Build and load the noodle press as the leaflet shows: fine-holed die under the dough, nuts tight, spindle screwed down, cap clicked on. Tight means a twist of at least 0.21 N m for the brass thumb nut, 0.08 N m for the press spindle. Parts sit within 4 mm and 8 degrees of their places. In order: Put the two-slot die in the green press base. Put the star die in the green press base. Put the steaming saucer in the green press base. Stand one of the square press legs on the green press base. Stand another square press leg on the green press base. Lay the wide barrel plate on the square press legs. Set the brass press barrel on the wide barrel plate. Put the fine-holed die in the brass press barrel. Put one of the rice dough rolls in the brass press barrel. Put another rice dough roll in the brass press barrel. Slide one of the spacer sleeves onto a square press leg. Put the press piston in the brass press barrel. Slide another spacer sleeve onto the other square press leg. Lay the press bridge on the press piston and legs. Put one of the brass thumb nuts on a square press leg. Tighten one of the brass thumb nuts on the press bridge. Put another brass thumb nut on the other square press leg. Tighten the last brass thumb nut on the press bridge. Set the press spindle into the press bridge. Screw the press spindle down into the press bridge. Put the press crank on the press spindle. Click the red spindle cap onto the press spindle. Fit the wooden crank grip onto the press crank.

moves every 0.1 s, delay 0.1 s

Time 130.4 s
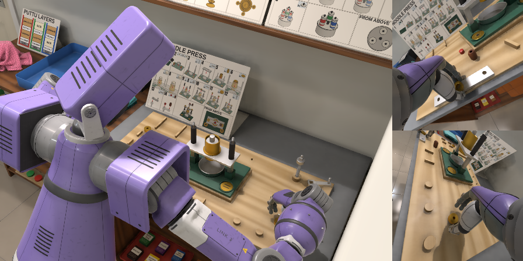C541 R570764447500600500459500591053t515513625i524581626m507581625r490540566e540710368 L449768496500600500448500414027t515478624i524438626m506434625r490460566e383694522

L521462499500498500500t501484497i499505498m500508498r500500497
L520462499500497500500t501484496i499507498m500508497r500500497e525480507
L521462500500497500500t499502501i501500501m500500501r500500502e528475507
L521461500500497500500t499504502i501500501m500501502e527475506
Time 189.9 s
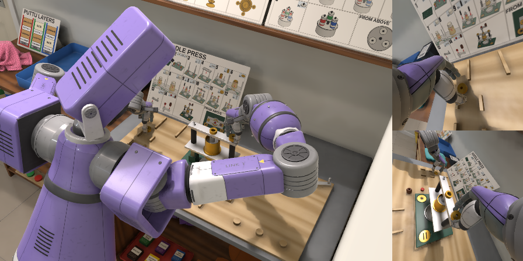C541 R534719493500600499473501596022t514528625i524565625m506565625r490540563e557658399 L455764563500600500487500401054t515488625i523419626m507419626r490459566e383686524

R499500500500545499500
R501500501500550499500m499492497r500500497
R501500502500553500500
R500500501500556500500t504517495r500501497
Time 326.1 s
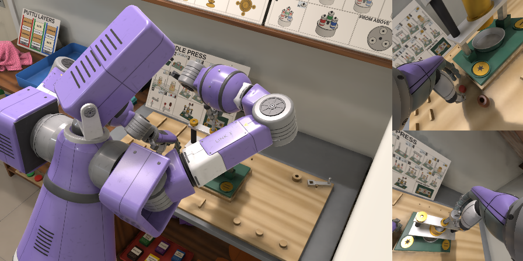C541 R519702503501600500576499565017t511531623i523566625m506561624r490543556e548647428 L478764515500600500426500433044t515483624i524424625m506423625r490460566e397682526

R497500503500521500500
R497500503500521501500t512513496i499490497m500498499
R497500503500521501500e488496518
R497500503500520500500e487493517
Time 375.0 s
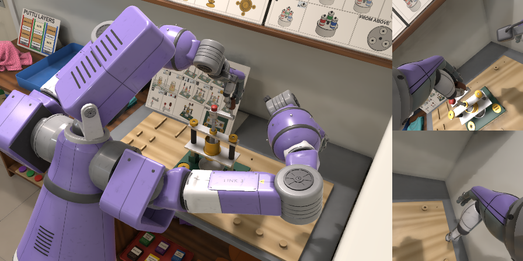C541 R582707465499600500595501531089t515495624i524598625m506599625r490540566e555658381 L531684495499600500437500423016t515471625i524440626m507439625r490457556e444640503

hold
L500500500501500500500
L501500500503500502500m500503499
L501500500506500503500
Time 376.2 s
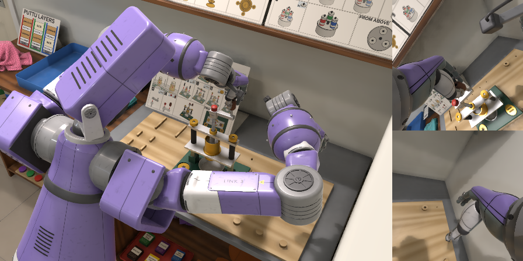C541 R582707465499600500595501531089t515495624i524598625m506599625r490540566e555658381 L532686496491598518436508424016t515471624i524441626m506439625r490457556e450640498

L500506499
L500507499
L500505500
L500506500
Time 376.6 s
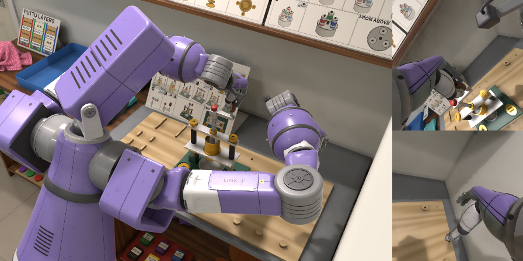C541 R582707465499600500595501531089t515495624i524598625m506599625r490540566e555658381 L532688496491598518436508424016t515471624i524441626m506439625r490457556e450642498

L500506500
L500505500
L500505500
L500505500
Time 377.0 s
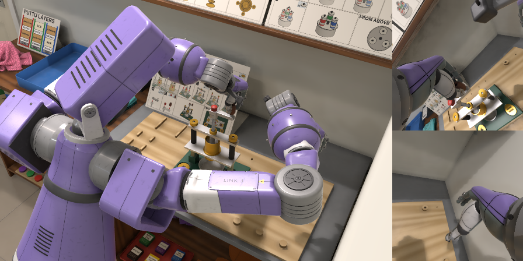C541 R582707465499600500595501531089t515495624i524598625m506599625r490540566e555658381 L532690496491598518436508424016t515471624i524441626m506439625r490457556e451643499

L500504500
L500503500
hold
hold
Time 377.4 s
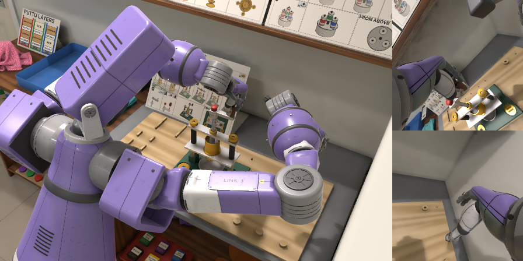C541 R582707465499600500595501531089t515495624i524598625m506599625r490540566e555658381 L532692496491598518436508424016t515471624i524441626m506439625r490457556e451644499

hold
Lt500495499i499503499m500502499
Lt500501500i500501500m500501500
Li500499500m500499500
L500499500t500501500i500498500m500498500
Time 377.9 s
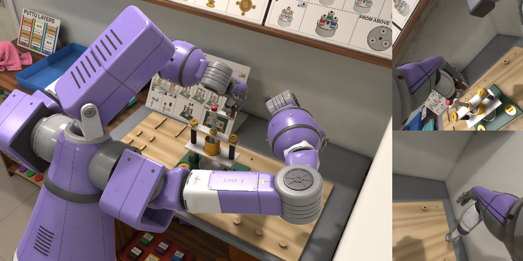C541 R582707465499600500595501531089t515495624i524598625m506599625r490540566e555658381 L532692496491598518436508424018t515473624i524440626m506439625r490457556e451644499

L500493500t500501500i500497500m500497500
L499485500t500503500i500497500m500497500
L495479501t500508500i500489500m500492500r500501504
L489477504499500499500t500512500i500484499m500487500r500503506
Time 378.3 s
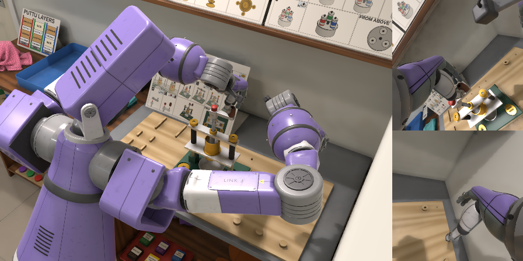C541 R582707465499600500595501531089t515495624i524598625m506599625r490540566e555658381 L531688496491598518436508424024t515475624i524437626m506435625r490457556e450643499

L473482509497500499500t500516500i499482499m500483500r500503507e473487517
L456489515496500498500t500517500i499482499m500482500r500501506e458490529
L446495518495500497500t500514500i500486500m500485500e448497535
L443500519493500497500t500507500i500491500r500500503e442503534
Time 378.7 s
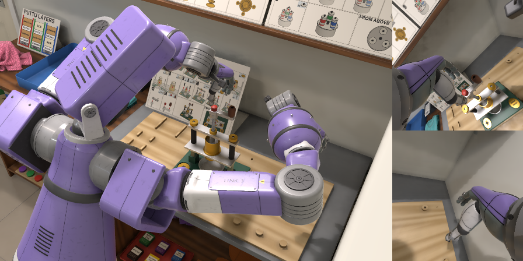C541 R582706465499600500595501531089t515495624i524598625m506599625r490540566e555658381 L518681500494599515436507424064t515494625i524414625m506415625r490460564e440638506

L441503519492499498500e439508531
L442503519493499498500r500500501e437509525
L445502518494500497500
L448505516494500498500
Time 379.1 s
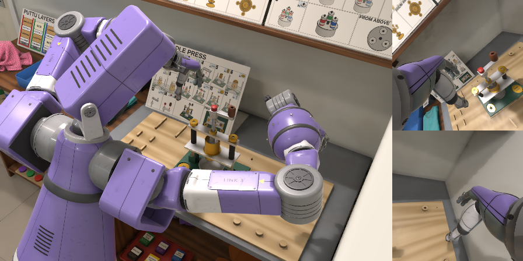C541 R582706465499600500595501531089t515495624i524598625m506599625r490540566e555657381 L495682508498600505437503423074t515498625i524408625m506409625r490460566e415640519

L459504512496500499500
L473502508498500500500
L487501504
hold
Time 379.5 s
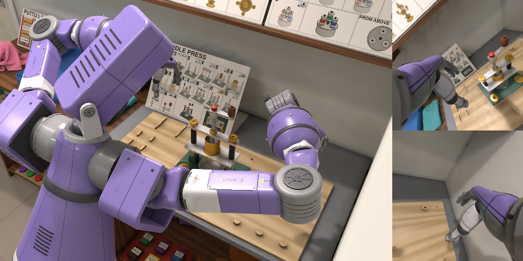C541 R582707465499600500595501531089t515495624i524598625m506599625r490540566e555657381 L480683512501600500436501423075t515498625i524408625m506409625r490460566e395645523

hold
hold
L509501498t500498500i500504500m500503500
L519501494t500492500i500509500m500509500
L533501489t500489500i500513500m500512500e535492496
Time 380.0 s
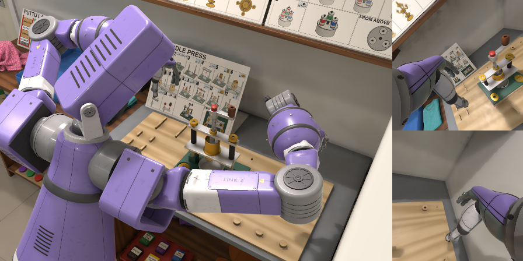C541 R582707465499600500595501531089t515495624i524598625m506599625r490540566e555657381 L480683512500600500436500423074t515498625i524409625m506409625r490460566e395646523

L544501486t500489500i500506500m500511500
L552501483t500497500i500505500m500505500
L554502483t500497500i500503500m500502500
L555502483t500497500e553498483
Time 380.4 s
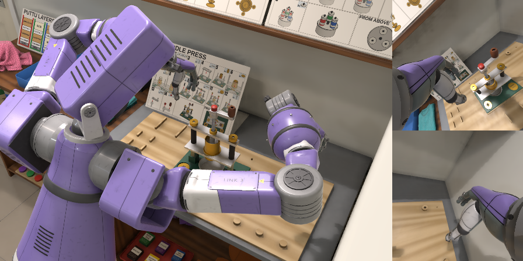C541 R582707465499600500595501531089t515495624i524598625m506599625r490540566e555657381 L497684506500600500436500423051t515487625i524420625m506422625r490460566e413643520

L553502483m500503500r500500499e549498479
L552501483t500499500m500501500r500499500e548499476
L547501484t500497500i500502500m500501500r500500499e541502476
L537501488t500499500i500501500m500499500r500500501e532503480
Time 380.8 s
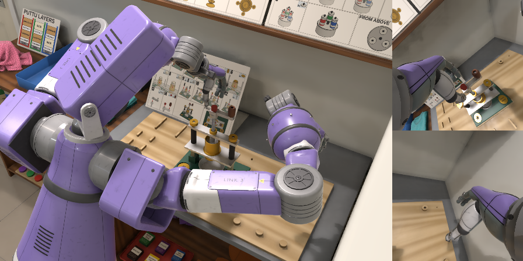C541 R582707465500600500595501531089t515495624i524598625m506599625r490540566e555657381 L519685499499600500437499423046t515484625i524422625m506424625r490460566e435642511

L525501492i500499500e520502486
L513501497t500501500i500499500
hold
hold
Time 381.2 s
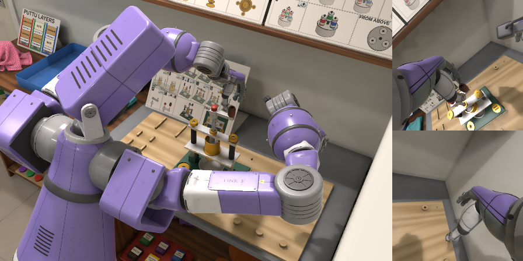C541 R582707465499600500595501531089t515495624i524598625m506599625r490540566e555658381 L531685495500600500436500423045t515483625i524423625m506423625r490460567e445643504

hold
L500504500t500497500i500502500m500503500
L499509499t500495500i500505500m500505500
L499514499t500495500
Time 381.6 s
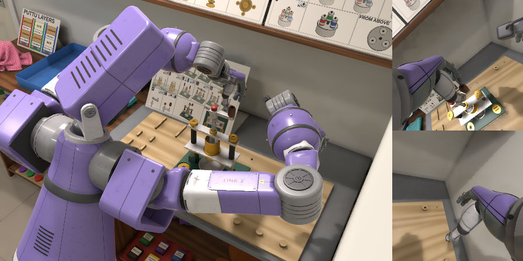C541 R582707465499600500595501531089t515495624i524598625m506599625r490540566e555658381 L531685495500600500436500423045t515483625i524423625m506423625r490460567e445643505

L500517500t500495500i500505500m500505500
L500515500t500495500i500505500m500505500
L500511500t500495500i500505500m500505500
L500506500t500495500i500505500m500505500
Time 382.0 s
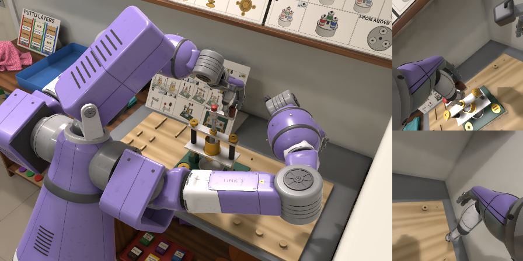C541 R582707465499600500595501531089t515495624i524598625m506599625r490540566e555658381 L531692495500600500436500423032t515477625i524429625m506430625r490460567e445647506

Lt500495500i500505500m500505500
Lt500495500i500505500m500505500
Lt500495500i500505500m500505500
Lt500495500i500505500m500502500
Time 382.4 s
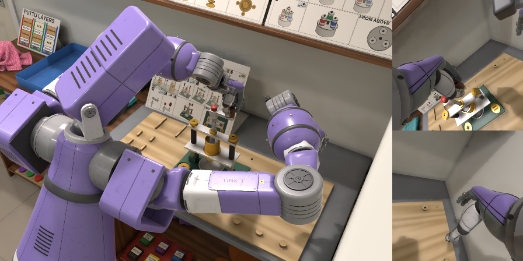C541 R582707465499600500595501531089t515495624i524598625m506599625r490540566e555658381 L531693495500600500436500423020t515471625i524436625m506436625r490460567e445647506

Lt500498499i500501500
Lt500493498i499502499m500503499r500500498
Lt501489496i499504498m500505497r500500497
Lt501487496i499505498m500506497r500500497
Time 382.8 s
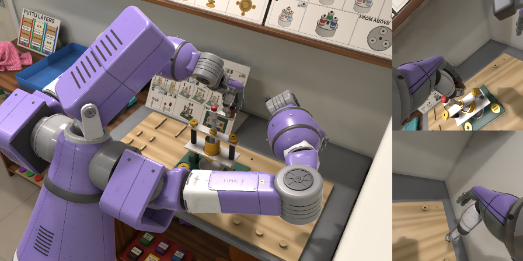C541 R582707465499600500595501531089t515495624i524598625m506599625r490540566e555658381 L531693495500600500436500423018t515470625i524437626m506437626r490460566e445647506

Lt501489497r500500497
Lt501492498i499504499m500504499
L500500500499501500500t500497500i500501500m500502500r500500501
Lt500501500i500499500m500499500
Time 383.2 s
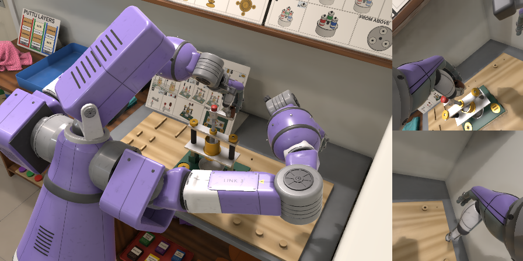C541 R582707465499600500595501531089t515495624i524598625m506599625r490540566e555658381 L531693495500600500436500423017t515469624i524437625m506437625r490460562e445647506

Lt500501500i500499500m500499500
L500499500t500502500i500498500m500498500
L500493500t500502500i500497500m500497500
L499485500t500506500i500494500m500494500
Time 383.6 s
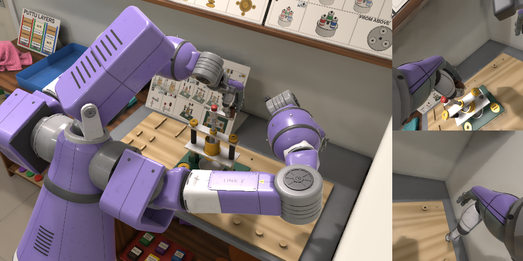C541 R582707465499600500595501531089t515495624i524598625m506599625r490540566e555658381 L531693495500600499436499423021t515471625i524435625m506435626r490460564e445648506

L496479501t500511500i500490500m500490500r500500501
L489477504t500515500i500486500m500486500r500500502e489485502
L473481509t500517500i500483500m500483500
L457487514t500517500i500483500m500483500
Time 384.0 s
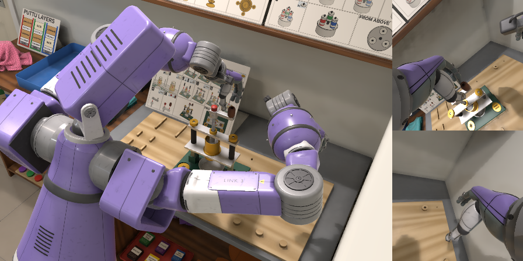C541 R582707465499600500595501531089t515495624i524598625m506599625r490540566e555658381 L528684496500600500436500423047t515484625i524422626m506422626r490460565e443644506

L447495518
L444497519e448500524
L443500519e446502521
L442501518e443503517
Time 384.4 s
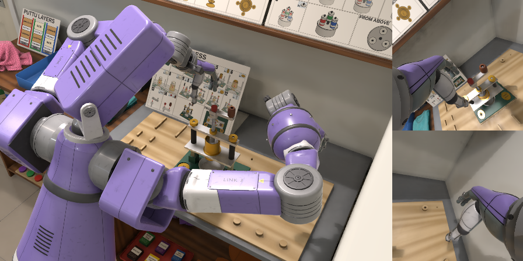C541 R582707465499600500595501531089t515495624i524598625m506599625r490540566e555657381 L506682503501600500436500423075t515498625i524408626m506408626r490460566e425642516

L444502517e444506513
L449504517e448509509
L461503513e459506504
L472503509
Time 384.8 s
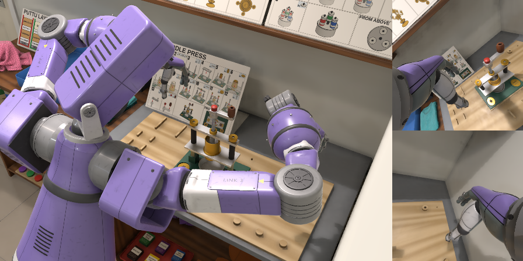C541 R582707465499600500595501531089t515495624i524598625m506599625r490540566e555657381 L484683511501600500436500423075t515498625i524408626m506408626r490460566e401644522

L487501504
hold
hold
hold
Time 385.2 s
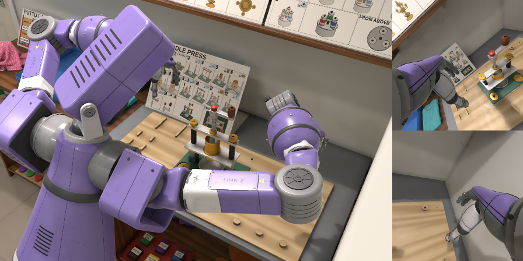C541 R582707465499600500595501531089t515495624i524598625m506599625r490540566e555657381 L479683512500600499436500423075t515498625i524408626m506408626r490460566e393646523

hold
hold
hold
hold
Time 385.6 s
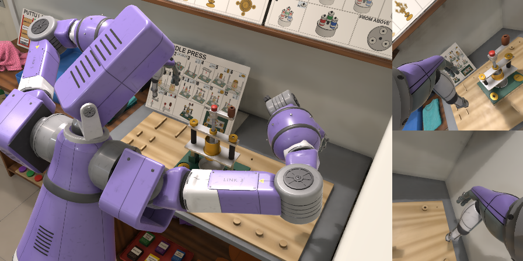C541 R582707465499600500595501531089t515495624i524598625m506599625r490540566e555657381 L479683512500600499436500423075t515498625i524408626m506408626r490460566e393646523

hold
hold
hold
hold
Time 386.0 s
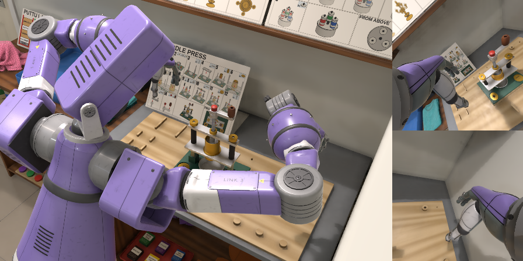C541 R582707465499600500595501531089t515495624i524598625m506599625r490540566e555657381 L479683512500600499436500423075t515498625i524408626m506408626r490460566e393646523

done
